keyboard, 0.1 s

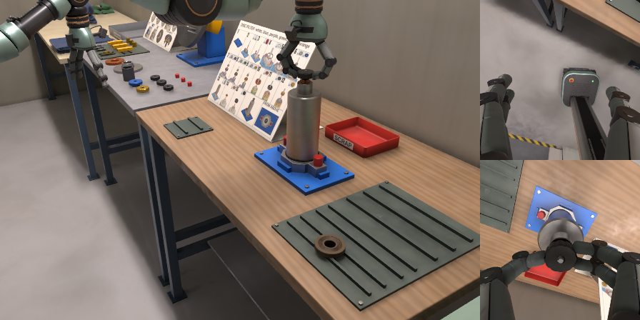R 143 313 962, 0 100 0, -82 0 57, 30, tips 0 -24 129, 12 23 130, -12 23 130. L -446 370 1195, 0 100 0, 76 0 -65, 126, tips 0 75 145, 12 -74 147, -12 -74 147. Base. Camera 550, -1 48 88, 100 3 0

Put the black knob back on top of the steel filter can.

R> e12 x15
